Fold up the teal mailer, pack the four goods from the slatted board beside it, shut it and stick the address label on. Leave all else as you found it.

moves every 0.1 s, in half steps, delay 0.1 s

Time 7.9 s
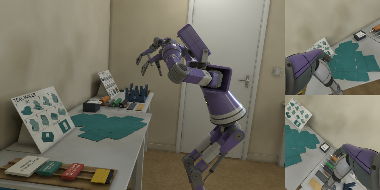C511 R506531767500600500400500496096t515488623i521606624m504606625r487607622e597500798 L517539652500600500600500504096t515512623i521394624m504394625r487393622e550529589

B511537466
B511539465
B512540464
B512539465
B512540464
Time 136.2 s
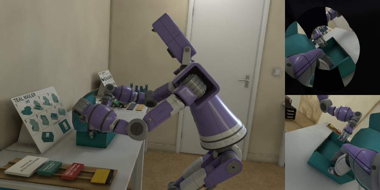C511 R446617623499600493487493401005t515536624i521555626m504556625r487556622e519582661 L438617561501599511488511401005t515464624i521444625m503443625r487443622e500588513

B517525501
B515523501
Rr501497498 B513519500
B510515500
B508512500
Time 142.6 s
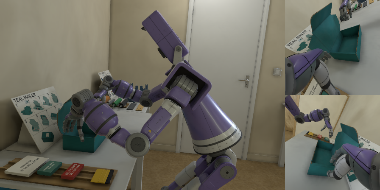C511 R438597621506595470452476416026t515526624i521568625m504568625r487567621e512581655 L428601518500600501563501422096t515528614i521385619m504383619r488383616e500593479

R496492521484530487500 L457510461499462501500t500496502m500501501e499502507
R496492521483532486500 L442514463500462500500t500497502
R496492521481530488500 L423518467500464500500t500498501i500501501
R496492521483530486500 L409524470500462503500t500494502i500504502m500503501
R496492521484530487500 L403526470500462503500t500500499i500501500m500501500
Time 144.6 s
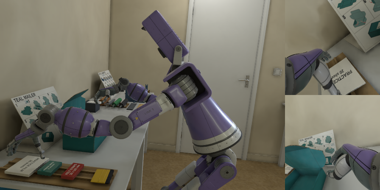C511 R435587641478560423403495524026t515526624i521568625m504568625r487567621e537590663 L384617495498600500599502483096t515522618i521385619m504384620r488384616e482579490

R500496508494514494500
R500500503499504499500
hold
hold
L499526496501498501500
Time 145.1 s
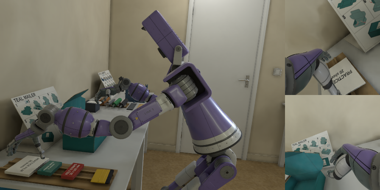C511 R435586642473557423406500533026t515526624i521568625m504568625r487567621e539590663 L384617495498600500599502483096t515522618i521385619m504384620r488384616e482579490

L498552493
L500554494
L499534499
L499516501
hold
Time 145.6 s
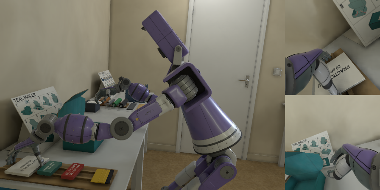C511 R434586642473557423406500533026t515526624i521568625m504568625r487567621e539590663 L384627494498600501599502484096t515522618i521385619m504384620r488384616e483580491

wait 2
L501500499t500495502i500504503m500506503r500505503
hold
L501500499t500498501i500505503m500505503r500505503
Lt500503498i500507503m500505502r500505503
Lt500503498i500506503m500505502r500505502
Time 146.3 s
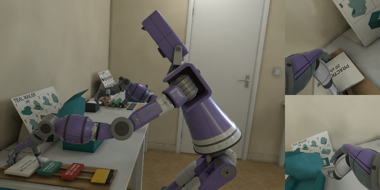C511 R435586642473557423406500533026t515526624i521568625m504568625r487567621e539590663 L384627494497600501599503484096t515519619i521389622m504390623r488389619e483581491

Li500505502m500505501r500505501
Lt500501500m500504501r499505500
Lt500501500i500503501m500506500r499505500
Li500506501m500505500r500505500
Li500507501m500505500r500506500
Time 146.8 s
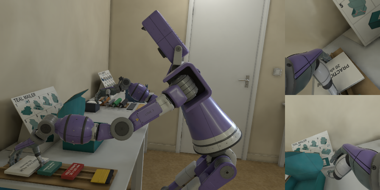C511 R435586642473557423406500533026t515526624i521568625m504568625r487567621e539590663 L384627494497600501599503484096t515522618i521397625m504398625r487398621e483581491

Li500501500m500505500r500506500
Li500497500m500505500r500506500
Lm500505500r500501500
Lt500495502i500502500m499500500r500501500
L501492501t500491503i500506501m500501500r500502500
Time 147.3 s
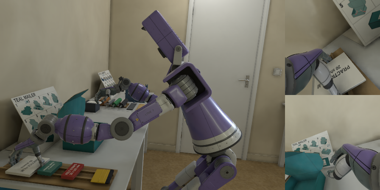C511 R434586642473557423406500533026t515526624i521568625m504568625r487567621e539590663 L384627494497600501599503484096t515523617i521398626m504405625r487405621e483581491

L500482500t500489504i500506501
L500458500m501504500r500503501
L500440500t498494502i500505501r501504501
L500452500t496495501m500506500
L501482499r501503501
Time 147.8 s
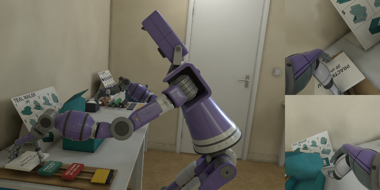C511 R434586642473557423406500533026t515526624i521568625m504568625r487567621e539590663 L384619494497600501599503484096t517518620i521401626m504402625r487403621e483580490

hold
hold
L518466507
L543438516500498500500
R500498500 L570440526
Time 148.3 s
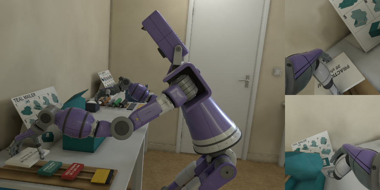C511 R434586642473558423406500533026t515526624i521568625m504568625r487567621e539590663 L386615494498600501599503484096t515518619i521402626m504402625r488402622e483580489

L590468534
L600480538t498495501r500502500
L601482540
L601482540
L598482543500498497500
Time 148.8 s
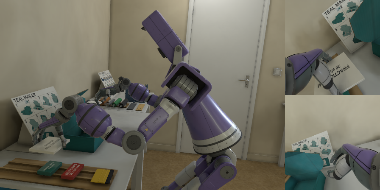C511 R434586642473557423406500533026t515526624i521568625m504568625r487567621e538590663 L408605503496600500599504485096t515518619i521402626m504403625r488402622e497593484

L590484557
L573488574
L549494593501500499500t499496501r500503500
L525498600
L511500609
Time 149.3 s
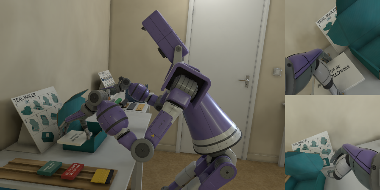C511 R434586642473557423406500533026t515526624i521568625m504568625r487567621e538590663 L429602519496600500599504486096t515519619i521402626m504403625r487403622e505601487

L506500612
L504500610
L504500610501500499500e470488551
L504500607e461474529
L504500605e452466520
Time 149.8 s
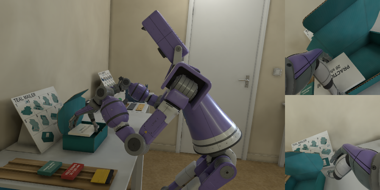C511 R434586642473558423406500533026t515526624i521568625m504568625r487567621e539590663 L431602548497600501599503486096t515519619i521402626m504403625r487403621e499601503

L503504609e451460525
L499510602e454458527
L486526584e462460525
L477548561e479478521
L481566534e503502511
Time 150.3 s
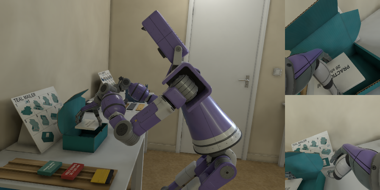C511 R434586642473558423406500533026t515526624i521568625m504568625r487567621e538590663 L431605574498600500599502486096t515519619i521402626m504403625r487403621e487591510

L492576511501498501500e520522500
L499580501e525528494
L501576499e524524493
L501556499
L500536497
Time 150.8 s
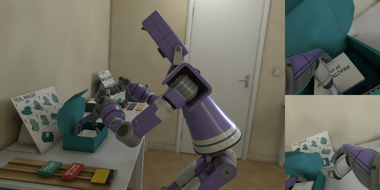C511 R434586642473558423406500533026t515526624i521568625m504568625r487567621e539590663 L429624579497600501599503487096t515519619i521402626m504403625r487403621e490594511

L499516499i499505501m501505501r500503501
hold
hold
hold
Lt500498501i500502500m500502500r500501500
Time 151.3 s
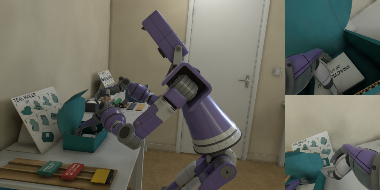C511 R434586642473558423406500533026t515526624i521568625m504568625r487567621e539590663 L429629579497600501599503487096t515519619i521403626m504403626r487403622e492596510

Lt500499500i501500500m500500499r500500499
Lt500501499i500499500m500499500r500499500
Lt499501499i500498500m500498500r500498500
Lt500502499i499498500m500498500r500497501
L500500500t500503498i500497499m500497500r500497500
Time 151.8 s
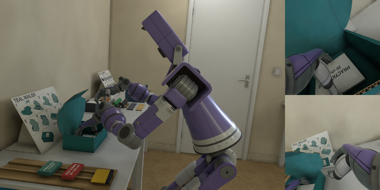C511 R434586642473557423406500533026t515526624i521568625m504568625r487567621e539590663 L429629579497600501599503487096t515521618i521401626m504402626r487402622e492596510

Lt498504498i500491496m500491499r500491499
Lt500501499i500489495m500487496r500487496
Lt501499501i500487494
Lt498496502
L500496500t500496502
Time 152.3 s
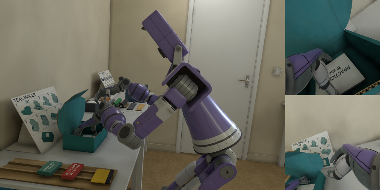C511 R434586642473557423406500533026t515526624i521568625m504568625r487567621e539590663 L429629579497600501599503487096t515524616i521393623m504389622r487388619e492596510

L500488500t498496502
L500482500i501495497
L500482500t502499501
L500486500t502500500
Lt502500500
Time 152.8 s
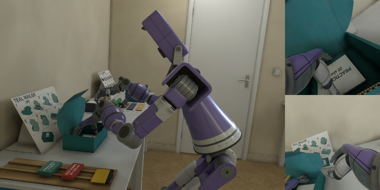C511 R434586642473557423406500533026t515526624i521568625m504568625r487567621e539590663 L429626578497600501599503487096t513519619i521390622m504388622r487387618e491595511

hold
hold
L500472500t500495503i500510503m500505503r501506503
L500446500t500490505i500515503m500510504r501512503
L500432500t500489505i500513502m500512503r500512503
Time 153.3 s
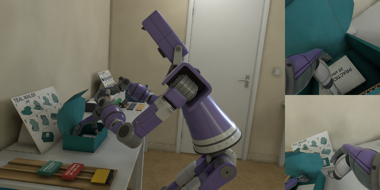C511 R434586642473558423406500533026t515526624i521568625m504568625r487567621e539590663 L429623578497600501599503487096t515518620i521393624m504389622r487388619e491594511

L503436497t500488502i500502499m500511501r500510501
L510430484t500491501i500501499m500505500r500506500e474472486
L517432466m500505500r500505500e473466459
L513454429t500499500i500502500m500501500r500503500e486478431
R500500500 L504480401501502499500t500494501i500504501m500503500e510494412
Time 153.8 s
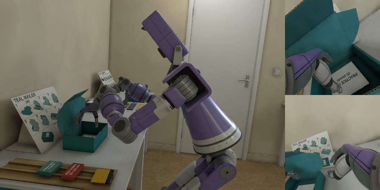C511 R434586642473557423406500533026t515526624i521568625m504568625r487567621e539590663 L431605575497600501599503487083t515502625i521405625m504403625r488404621e485588508

L499494387503502497500t500499500i500501500m500501500e524500404
L497496383503500497500t500495500i500503500m500502500
L497498388503500497500t500492500i500504500m500502500
L497498388t500502500i500498500m500501500
L496498387501500499500
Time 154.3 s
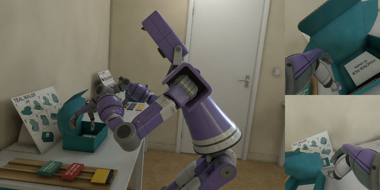C511 R434586642473557423406500533026t515526624i521568625m504568625r487567621e539590663 L430602547498600503599503487073t515496625i521410625m504406625r488405622e491587483

L493498387501500499500
L489500388503502497500
L482506390504502499500
L468514396504500499500
L452524403504500499500
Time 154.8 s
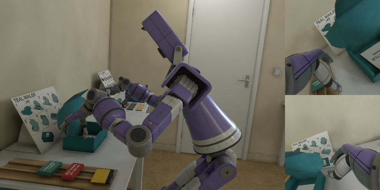C511 R434586642473557423406500533026t515526624i521568625m504568625r487567621e539590663 L427602517499600506599502485079t515500625i521406625m504406625r488405622e502582462

L439532413506500497500
L435538417506502497500
L448544424
L464548431501500501500
L481534459
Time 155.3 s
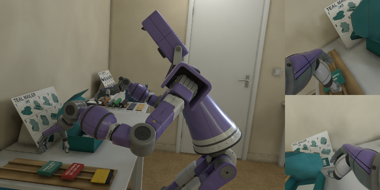C511 R434586642473558423406500533026t515526624i521568625m504568625r487567621e539590663 L413610494502599510599500484079t515500625i521406625m504406625r488405622e504579459

hold
hold
L501500501
L500504500t500500499i500503500m500503500r500503500
L503526503t500497499i500505500m500505500r500505500
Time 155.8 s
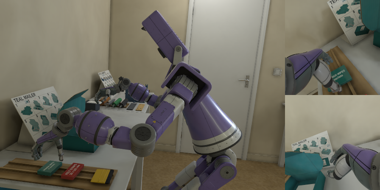C511 R434586642473557423406500533026t515526624i521568625m504568625r487567621e538590663 L410615489501599511599500484079t515500625i521406625m504406625r488405622e504579459

L504550507499500499500t500496500i500505500m500505500r500505500
L504550507t500494500i500505500m500505500r500505500
L501534504t500494500i500505500m500505500r500505500
L501516501i500505500m500505500r500505500
L500506500t500495500i500505500m500505500r500505500
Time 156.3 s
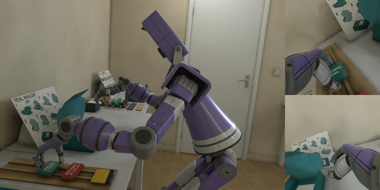C511 R434586642473558423406500533026t515526624i521568625m504568625r487567621e538590663 L411624490502599510599500484065t515494624i521414625m504414625r488413621e505583461

Lt500495500i500505500m500505500r500505500
Lt500495500i500505500m500505500r500505500
Lt499500500i500505500m500505500r500505500
Lt500495500i500502500m500501500r500505500
Lt500486499i500505499m500501499r500503500
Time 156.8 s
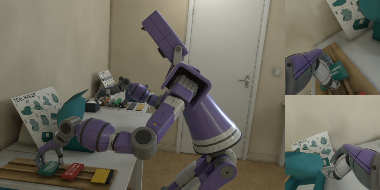C511 R434586642473558423406500533026t515526624i521568625m504568625r487567621e538590663 L411624490502599510599500484055t515491624i521420625m504420625r488420622e505583461

Lt501477497i500508499m500503499
Lt501478497i500509499m500504499
Lt500478497i500512499m500507499
hold
hold
L500492500
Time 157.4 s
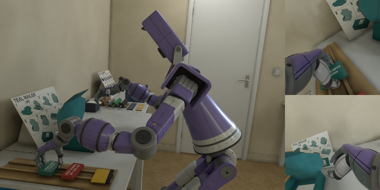C511 R434586642473557423406500533026t515526624i521568625m504568625r487567621e538590663 L411624490502599510599500484052t516488624i521421626m504420625r488420622e505583461

L500482500
L500458500
L500442500
L500454500
hold
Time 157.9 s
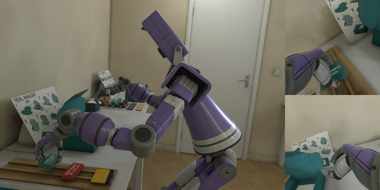C511 R434586642473557423406500533026t515526624i521568625m504568625r487567621e538590663 L411615490501600510599500484052t516488624i521421626m504420625r488420622e504581460

hold
hold
L513466515
L529434534
L549436553
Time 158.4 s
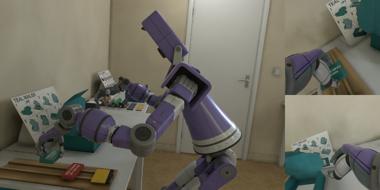C511 R434586642473558423406500533026t515526624i521568625m504568625r487567621e538590663 L413610492502599510599500484052t516488624i521421626m504420625r488420622e504579459

L563458570500498500500
L563474581
L555480587
L539488597
L525494603501500499500
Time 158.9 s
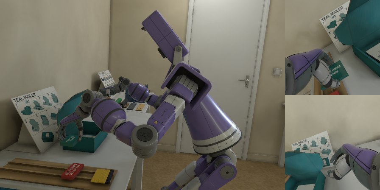C511 R434586642473557423406500533026t515526624i521568625m504568625r487567621e538590663 L428601512501600510599500485052t516488624i521421626m504420625r488420622e506580458

L514498606
L507500610
L504500610
L504502610
L504502607500498500500
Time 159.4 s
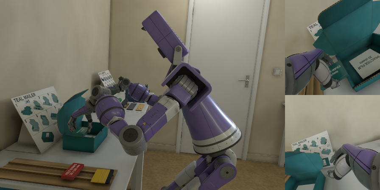C511 R434586642473558423406500533026t515526624i521568625m504568625r487567621e538590663 L431600541502599510599500486052t516488624i521421626m504420625r488420622e495586475

L504502607
L506502609
L504504605
L496518596e480498575
L488534584e488498564
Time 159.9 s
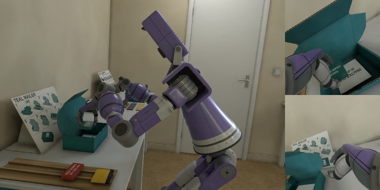C511 R434586642473558423406500533026t515526624i521568625m504568625r487567621e538590663 L433601569502599510599500487052t516488624i521421626m504420625r488420622e487589498

L485554558
L485568533
L490578513
L496578501
L500558497
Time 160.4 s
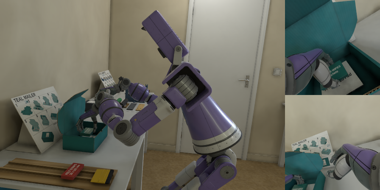C511 R434586642473558423406500533026t515526624i521568625m504568625r487567621e539590663 L430617580502599510599500486052t516488624i521421626m504420625r488420622e488591509

L500538497t499479497i499512498r500504499
L500518500
hold
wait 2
L500500497t500489499i500506499m500503499r500502500
Lt501500500i500500501m500501500r500500501
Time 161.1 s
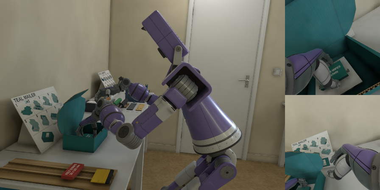C511 R434586642473557423406500533026t515526624i521568625m504568625r487567621e539590663 L430624580501599510599500487052t515488624i520421625m504421625r487421621e491594508

Lt500501500i500499500m500499500r500499500
Lt500501500i500499500m500498500r500498500
Lt499501500i500498500m500497500r500497499
Lt500502500i500497500m500497500r500497500
Lt500507500i500491500m500492500r500491500
